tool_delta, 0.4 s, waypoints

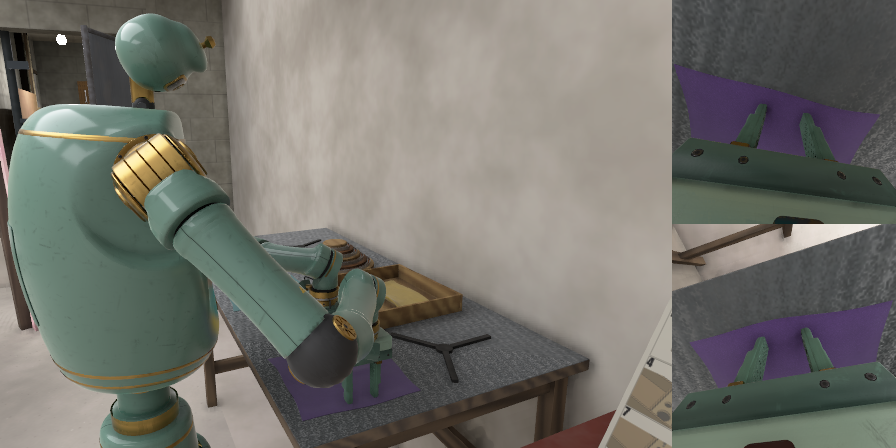R 44 525 828, 0 100 0, -92 0 -39, 45. L -32 525 1010, 0 100 0, 92 0 39, 45. Base. Camera 540, 0 22 98, 100 1 0

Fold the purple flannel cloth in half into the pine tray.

R500500504500500500500 L500500504498500500500 B500500500
